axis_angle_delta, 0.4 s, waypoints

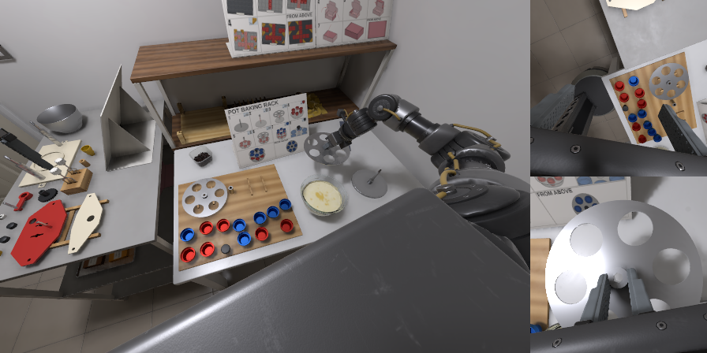R 521 -543 933, 43 2 -90, 4 -100 0, 23. L 461 300 1242, 0 0 -100, 72 -69 0, 110. Base. Head -26 54. Camera 116 -32 1512, 53 -25 -81, -43 -90 0

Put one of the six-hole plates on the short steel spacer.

right position: -10.7 -11.2 -1.7; rotation: -0.01 -0.01 -1.00 16.4; gripper: 0.0
left position: 0.0 0.1 0.0
base: 0.0 0.0 0.0
